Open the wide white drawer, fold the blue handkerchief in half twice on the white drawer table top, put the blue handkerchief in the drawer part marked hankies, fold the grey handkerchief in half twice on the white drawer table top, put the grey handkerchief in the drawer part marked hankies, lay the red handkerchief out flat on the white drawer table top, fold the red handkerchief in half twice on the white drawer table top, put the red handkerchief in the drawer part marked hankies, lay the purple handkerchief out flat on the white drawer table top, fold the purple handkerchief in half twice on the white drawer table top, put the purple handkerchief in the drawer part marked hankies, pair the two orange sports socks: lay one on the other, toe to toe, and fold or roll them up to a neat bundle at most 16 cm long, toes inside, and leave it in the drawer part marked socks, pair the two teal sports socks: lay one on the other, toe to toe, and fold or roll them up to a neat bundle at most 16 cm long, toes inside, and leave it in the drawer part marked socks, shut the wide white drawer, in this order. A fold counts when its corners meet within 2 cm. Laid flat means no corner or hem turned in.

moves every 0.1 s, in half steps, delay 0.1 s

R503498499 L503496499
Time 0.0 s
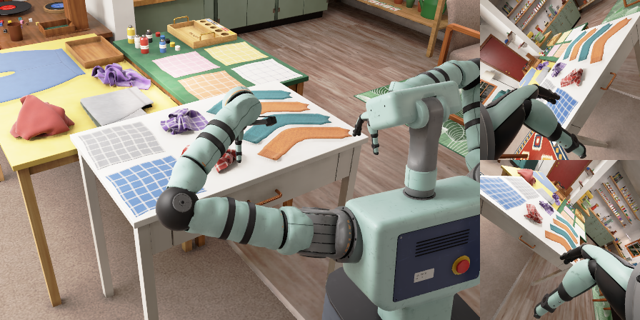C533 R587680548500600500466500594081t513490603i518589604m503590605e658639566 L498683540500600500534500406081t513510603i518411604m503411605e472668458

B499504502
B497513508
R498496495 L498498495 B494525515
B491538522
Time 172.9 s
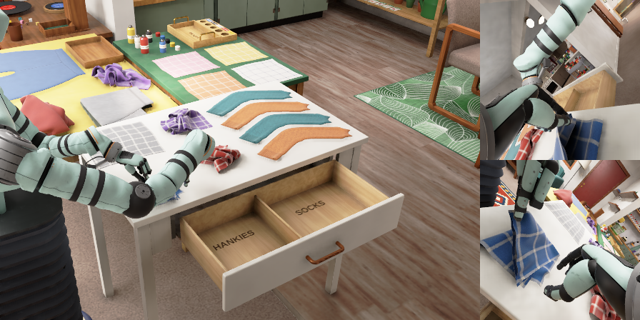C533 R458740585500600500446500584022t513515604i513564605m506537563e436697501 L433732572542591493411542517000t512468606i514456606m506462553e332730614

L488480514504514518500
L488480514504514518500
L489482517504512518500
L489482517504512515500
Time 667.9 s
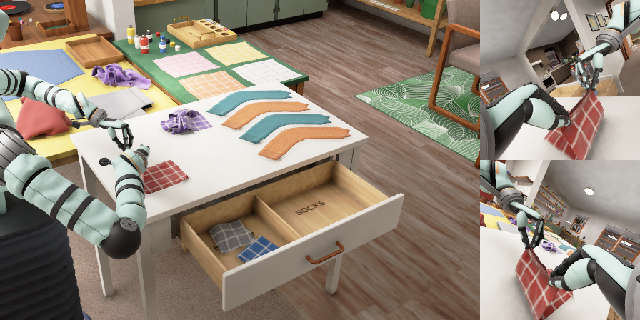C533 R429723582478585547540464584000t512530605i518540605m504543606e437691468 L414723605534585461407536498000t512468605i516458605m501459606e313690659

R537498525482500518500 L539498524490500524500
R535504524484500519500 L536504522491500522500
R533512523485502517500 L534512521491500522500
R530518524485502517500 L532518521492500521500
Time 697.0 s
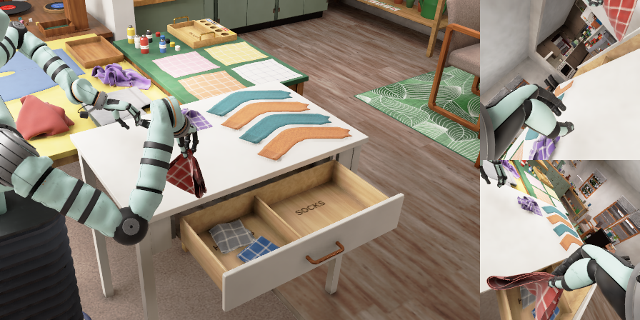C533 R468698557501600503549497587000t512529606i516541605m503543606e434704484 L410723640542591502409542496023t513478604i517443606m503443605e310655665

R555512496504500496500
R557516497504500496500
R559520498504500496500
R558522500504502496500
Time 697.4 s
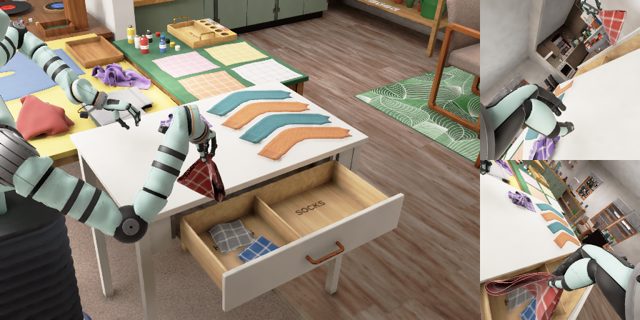C533 R481701557502600506548494587000t512529606i516541605m503543606e433705487 L410723640542591502409542496023t513478604i517443606m503443605e310655665

R557524502506502496500
R555526503506502496500
R551528505504500496500
R545528509505500494500
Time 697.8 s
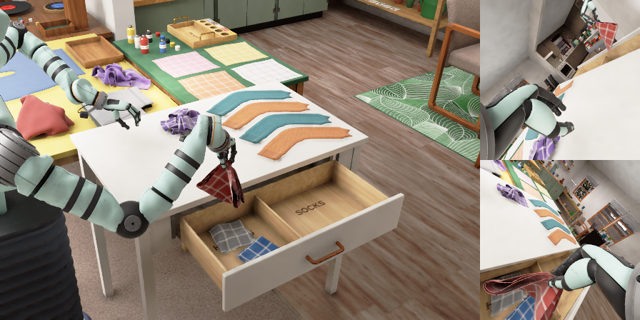C533 R495707558504599510549490587000t512529606i516541605m503543606e434704491 L410723640542591502409542496023t513478604i517443606m503443605e310655665

R539528511505502494500
R535530511505502494500
R533532514507500495500
R530538517509500496500
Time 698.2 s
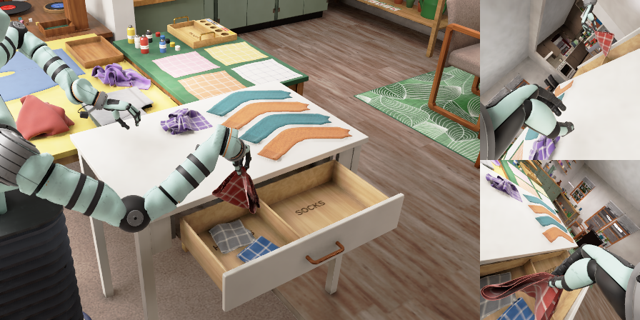C533 R505713560507599513548486586000t512529606i516541605m503543606e435703495 L410723640542591502409542496023t513478604i517443606m503443605e310655665

R527542518509502496500
R525542517508502493500
R521542517508500493500
R513542513507500495500
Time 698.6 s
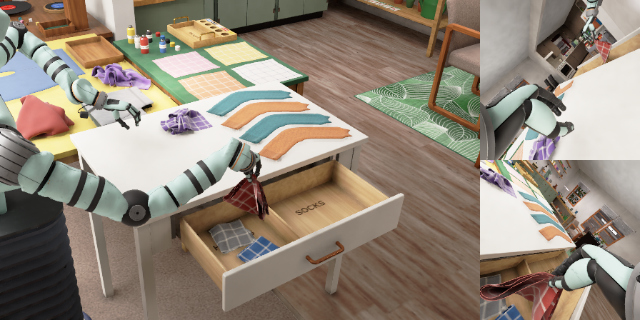C533 R514724565510598519548478585000t512529606i516541605m503543606e435701500 L410723640542591502409542496023t513478604i517443606m503443605e310655665

R509538509507500495500
R504536506507500495500
R498532504
R494528499
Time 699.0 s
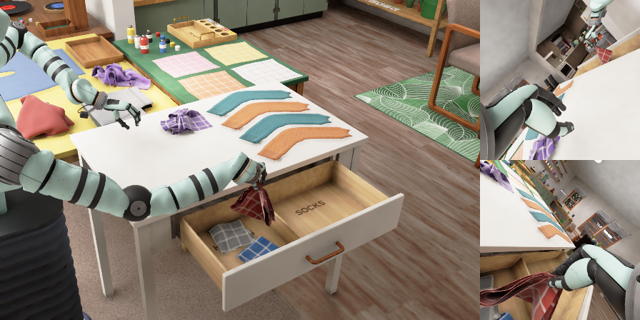C533 R517732568512596524547473584000t512529606i516541605m503543606e434701503 L410723640542591502409542496023t513478604i517443606m503443605e310655665

R492526498
R490526497
R488522496
R487516494
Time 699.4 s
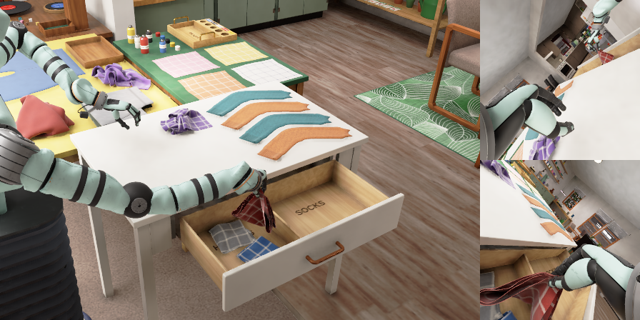C533 R518739568513596524546473584000t512529606i516541605m503543606e435700505 L410723640542591502409542496023t513478604i517443606m503443605e310655665

R486508493
hold
hold
hold
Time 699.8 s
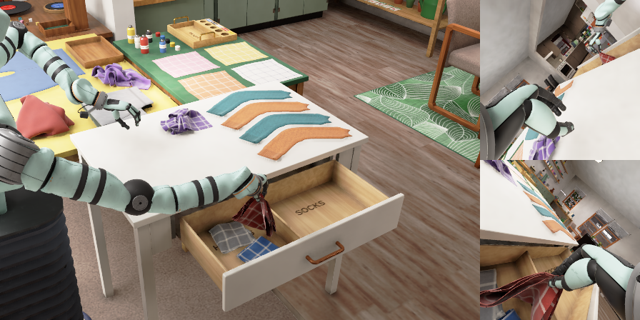C533 R519743569513596524547473584000t512529606i516541605m503543606e435699506 L410723640542591502409542496023t513478604i517443606m503443605e310655665

R484494492502500501500
hold
hold
hold
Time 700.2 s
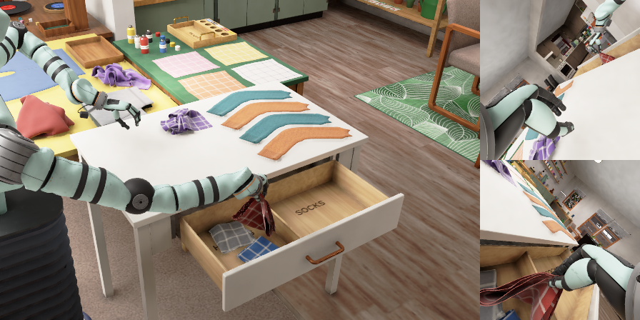C533 R519743569512596525547472584000t512529606i516541605m503543606e435698507 L410723640542591502409542496023t513478604i517443606m503443605e310655665

hold
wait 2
R480500490
R477508488501500498500
R476514486499500497500
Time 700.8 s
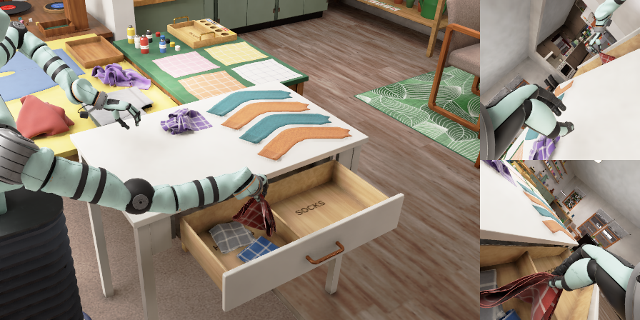C533 R518744568512596525547473584000t512529606i516541605m503543606e435699506 L410723640542591502409542496023t513478604i517443606m503443605e310655665

R475516483499498497500
R474514480
R476512477501500498500
R476510472
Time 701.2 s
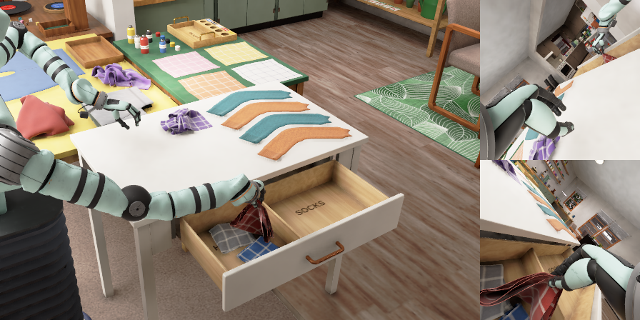C533 R516748566513596524545472585000t512529606i516541605m503543606e433703504 L410723640542591502409542496023t513478604i517443606m503443605e310655665

R475510470
R477510471503502499500
R479512471
R480514472
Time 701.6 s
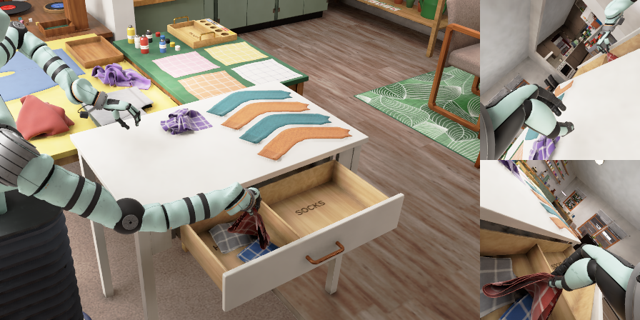C533 R513751561514596525546471584000t512529606i516541605m503543606e429710499 L410723640542591502409542496023t513478604i517443606m503443605e310655665

R481514475
R482514478
R482518478
R484518479
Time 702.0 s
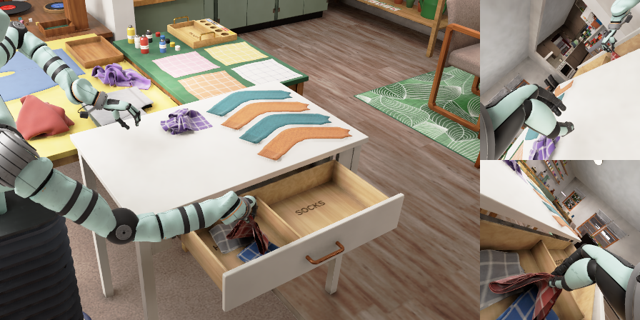C533 R511755556515596525546471584000t512529606i516541605m503543606e426714495 L410723640542591502409542496023t513478604i517443606m503443605e310655665

R484520479499500502500
R484520479
R484520479
R485520481498500499500
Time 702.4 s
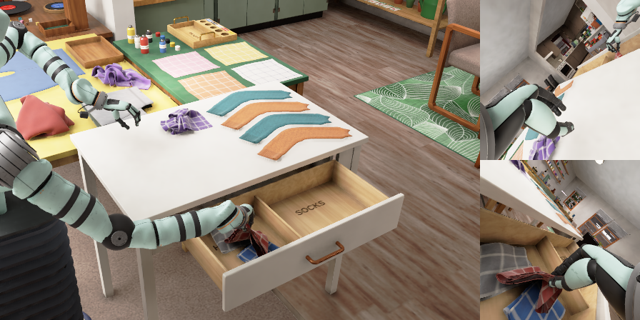C533 R508761552514596525546472584000t512529606i516541605m503543606e423717492 L410723640542591502409542496023t513478604i517443606m503443605e310655665

R486520484
R486522484497500501500
R486522484
R486522484
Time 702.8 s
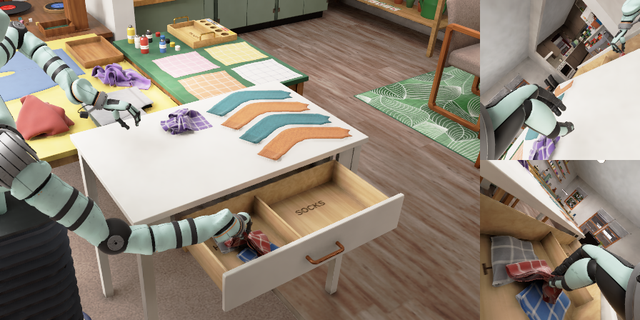C533 R506766548514596523546473585000t512529606i516541605m503543606e421718491 L410723640542591502409542496023t513478604i517443606m503443605e310655665

R487524487499500502500
R488524487
R488522487
R489518490
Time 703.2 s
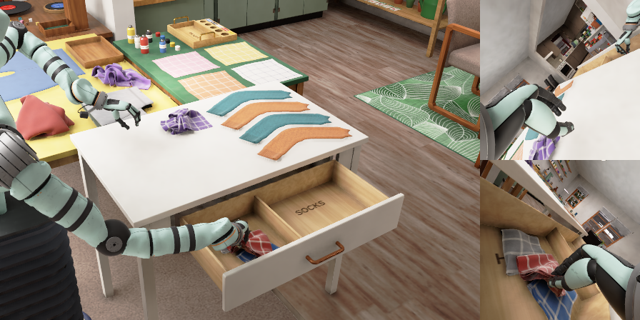C533 R505771546513597523546474585000t512529606i516541605m503543606e421719491 L410723640542591502409542496023t513478604i517443606m503443605e310655665

R490510493
R491502496
hold
hold
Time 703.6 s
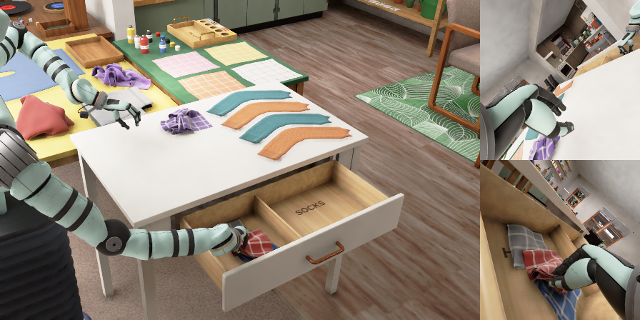C533 R504775545513597523546474585000t512529606i516541605m503543606e421719491 L410723640542591502409542496023t513478604i517443606m503443605e310655665

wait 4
R493496496
hold
hold
R493496496
R494496495
R494496490497502501500
R493498487
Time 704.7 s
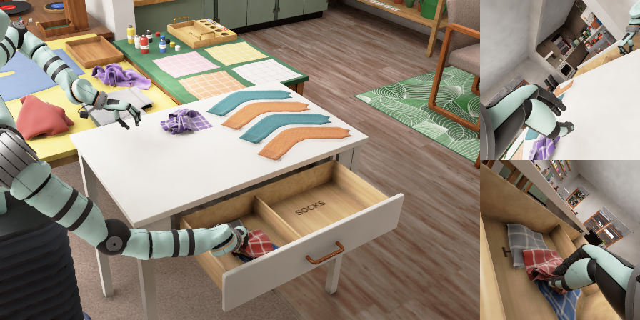C533 R505775545513597522546474585000t512529606i516541605m503543606e421719491 L410723640542591502409542496023t513478604i517443606m503443605e310655665

R494498486497502501500
R496498487497502501500
R496498487496502503500
R493498487
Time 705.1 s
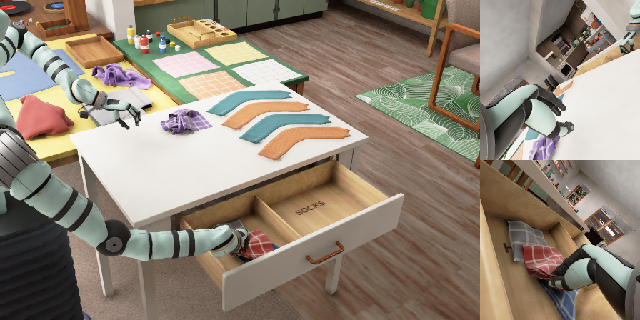C533 R505775542512597520548477585000t512529606i516541605m503543606e422718490 L410723640542591502409542496023t513478604i517443606m503443605e310655665

R493500487497500501500
R494500486496502503500
R496498487496502503500
R495498488496502500500
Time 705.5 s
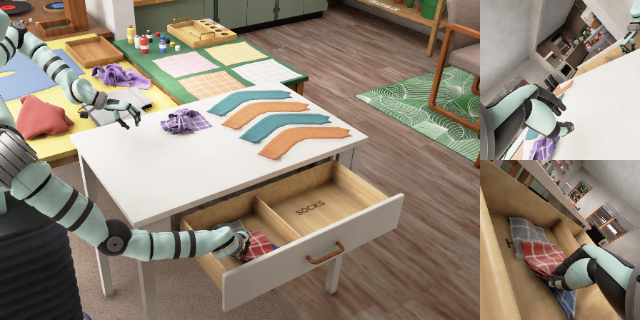C533 R505776540510598517549480585000t512529606i516541605m503543606e422718490 L410723640542591502409542496023t513478604i517443606m503443605e310655665

R492500489497502501500
R493500487497502501500
R495500488496502503500
R494500490
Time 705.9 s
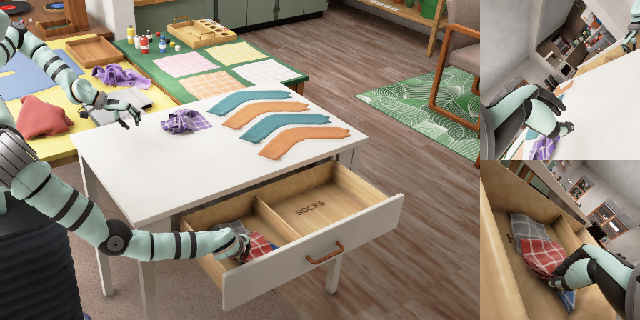C533 R506777538509598515550482585000t512529606i516541605m503543606e423717489 L410723640542591502409542496023t513478604i517443606m503443605e310655665

R493500492497502501500
R490498493
hold
hold
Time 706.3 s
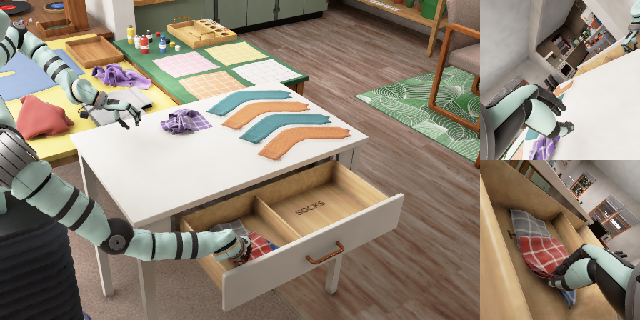C533 R506778537508599513551485585000t512529606i516541605m503543606e423717489 L410723640542591502409542496023t513478604i517443606m503443605e310655665

hold
hold
R491492496497502501500t503522492i500489495m501494497
R489492495496502503500t502512496i501498499m500501499
R490492493496502503500t501499498i501511500m500510499
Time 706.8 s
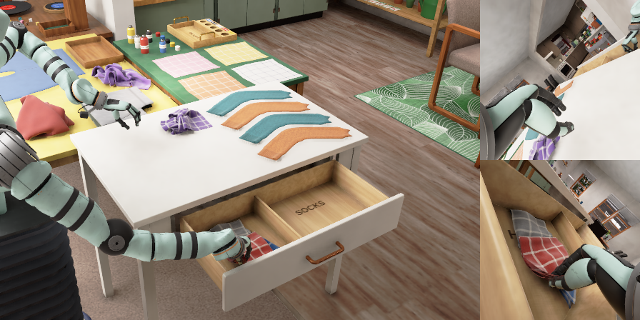C533 R506778537508599512551486584000t512529606i517541605m503543606e423717489 L410723640542591502409542496023t513478604i517443606m503443605e310655665

R490492493496502503500t501492499i500516501m500511500
R488492492495502502500t500489499i500517500m500513500
R488492492495504502500t500491500i500510500m500508500
R490492493496504503500t500497500i500503500m500504500
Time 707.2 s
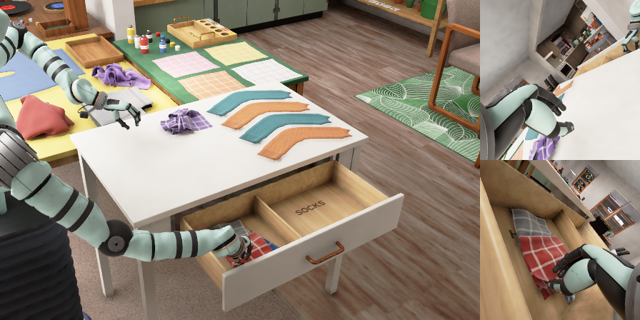C533 R505777535506599509553489584018t513524605i518555606m503554606e423717488 L410723640542591502409542496023t513478604i517443606m503443605e310655665

R491492496496502503500
R491494496
Rm500499500
hold
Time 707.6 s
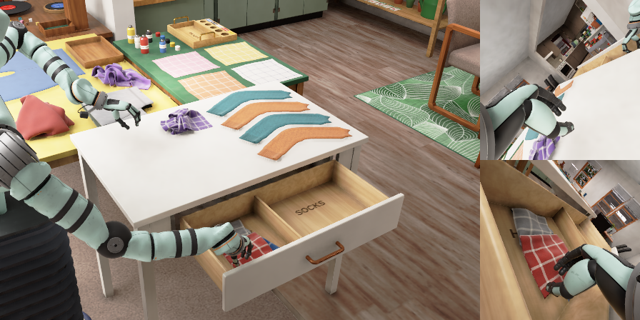C533 R505777535504600506554493584024t513521605i518558606m503558606e423717487 L410723640542591502409542496023t513478604i517443606m503443605e310655665

hold
R491494496499502502500
R489492490496502503500
R488490487494504504500
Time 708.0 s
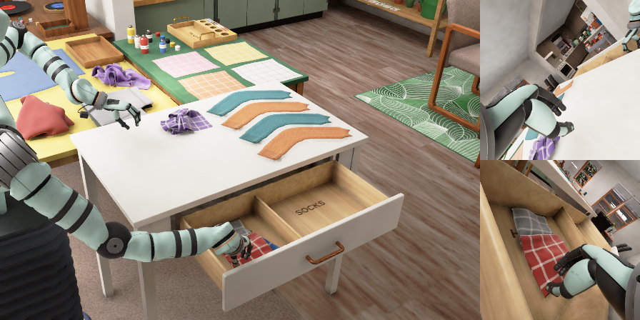C533 R505776534503600505555494583024t513521605i518558606m503557605e422717487 L410723640542591502409542496023t513478604i517443606m503443605e310655665

R488486487493504505500
R489482490496504504500
R489478495496502503500
R490472497
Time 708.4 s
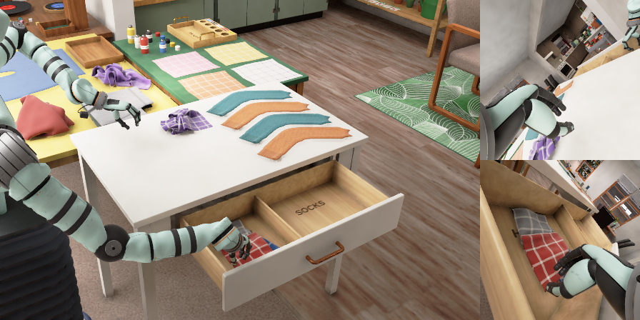C533 R503774532500600501557499582024t513521605i518558606m503557605e422718485 L410723640542591502409542496023t513478604i517443606m503443605e310655665

R491464500
R492460503
R491460504
R490458506503502499500
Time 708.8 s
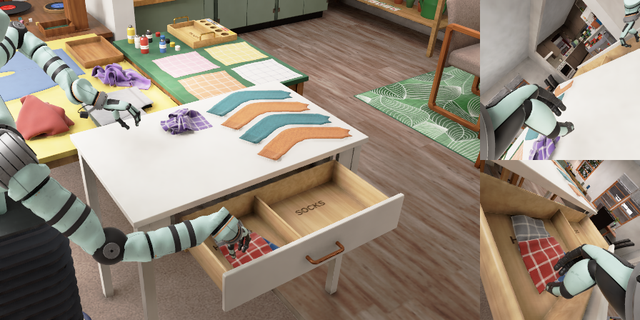C533 R502766533500600500557500582024t513521605i518558606m503557605e421718482 L410723640542591502409542496023t513478604i517443606m503443605e310655665

R488458510505502498500e508494520
R486458515506502496500e506496523
R483458521507502495500
R480456526507502495500
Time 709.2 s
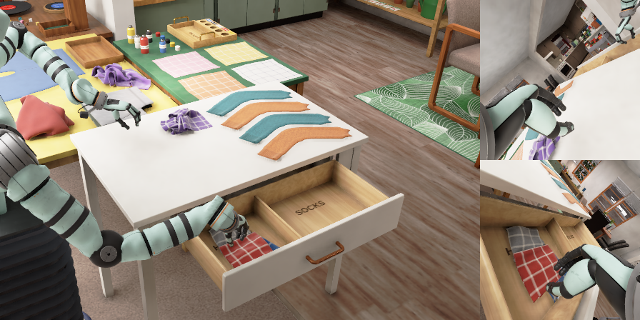C533 R501757536503600503559496581024t513521605i518558606m503557605e420719481 L410723640542591502409542496023t513478604i517443606m503443605e310655665

R479456530507502495500
R477454533507502495500
R476454535508502497500
R479464530506500496500
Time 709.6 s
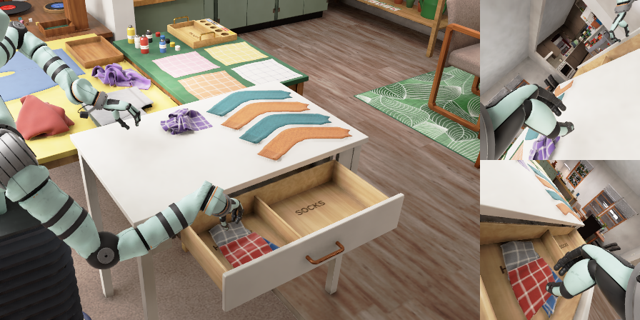C533 R497747543507599508560489579024t513521605i518558606m503557605e418721481 L410723640542591502409542496023t513478604i517443606m503443605e310655665

R485474521504500497500
R490486511
hold
hold
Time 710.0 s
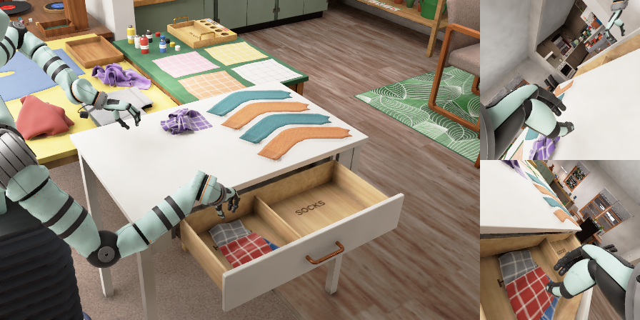C533 R494742547508599511560487579024t513521605i518558606m503557605e417722483 L410723640542591502409542496023t513478604i517443606m503443605e310655665

hold
hold
R492490503504498497500 L503502517501496498500t500501500i500499500m500499500
R485478508506496496500 L509504540501494494500
R475468514509496496500 L513506558502490492500
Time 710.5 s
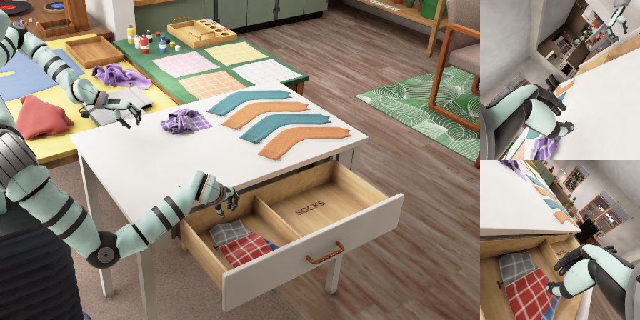C533 R494740548509599512559485579024t513521605i518558606m503557605e417722483 L411723643543590503410543495023t513479604i517443606m503443605e310655665

R468462520512494495500 L518508572503488490500e515528501
R464464522513492493500 L519508574504486488500e525534499
R462466526513492493500 L519510570504486488500
R462470528512492495500 L518512567504486488500
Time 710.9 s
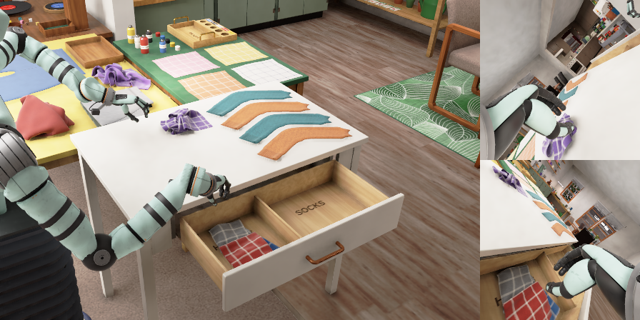C533 R487732553513597521554475581024t513521605i518558606m503557605e415723482 L416725659549587508414550487025t513479604i517442606m503443605e309660665

R462476528512492495500e495508529 L518514563504486488500
R458482530513492493500 L518516558504486488500
R457486532513492493500 L516516553504486488500
R453490537513494496500 L514518552503488490500
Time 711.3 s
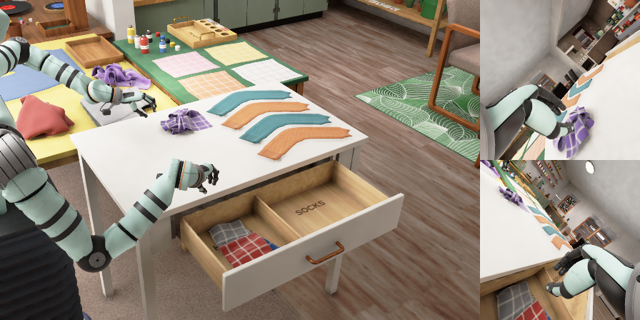C533 R479727561517594530548466581024t513521605i518558606m503557605e411727484 L421728673555582515420557480025t513479604i517442606m503443605e310668665

R448496541512494495500 L515520550503490490500
R444496546512492495500 L516522548503490490500
R439498550512492495500e473512540 L518524545502492492500e546564478
R439498550512492495500e476510535 L516526539502492492500e548566475
